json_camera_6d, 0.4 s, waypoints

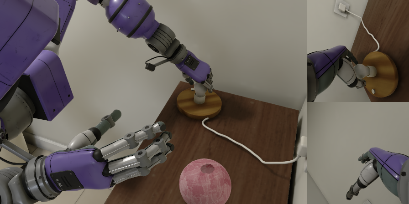R -27 31 476, 72 -55 43, 59 15 -79, 96, tips 15 -12 123, 21 106 124, 4 106 125, -13 107 122. L 155 -53 1073, 31 40 86, -79 -40 46, 36, tips 16 -12 124, 15 -82 125, 7 -44 74, -10 -40 66. Camera 730, 1 -77 -64
{"right": {"position": [-0.027, 0.031, 0.476], "rotation": [-0.372, -0.820, -0.435, 0.588, 0.154, -0.794], "gripper": 0.096, "thumb": [0.015, -0.012, 0.123], "index": [0.021, 0.106, 0.124], "middle": [0.004, 0.106, 0.125], "ring": [-0.013, 0.107, 0.122]}, "left": {"position": [0.155, -0.053, 1.073], "rotation": [-0.530, 0.825, -0.196, -0.791, -0.398, 0.465], "gripper": 0.036, "thumb": [0.016, -0.012, 0.124], "index": [0.015, -0.082, 0.125], "middle": [0.007, -0.044, 0.074], "ring": [-0.010, -0.040, 0.066]}}

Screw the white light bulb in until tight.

{"right": {"position": [-0.027, 0.032, 0.476], "rotation": [-0.371, -0.820, -0.435, 0.588, 0.154, -0.794], "gripper": 0.096, "thumb": [0.015, -0.012, 0.123], "index": [0.021, 0.106, 0.124], "middle": [0.004, 0.106, 0.125], "ring": [-0.013, 0.107, 0.122]}, "left": {"position": [0.155, -0.053, 1.073], "rotation": [-0.530, 0.825, -0.196, -0.791, -0.398, 0.465], "gripper": 0.028, "thumb": [0.015, -0.017, 0.124], "index": [0.015, -0.075, 0.125], "middle": [0.007, -0.044, 0.074], "ring": [-0.010, -0.040, 0.066]}}
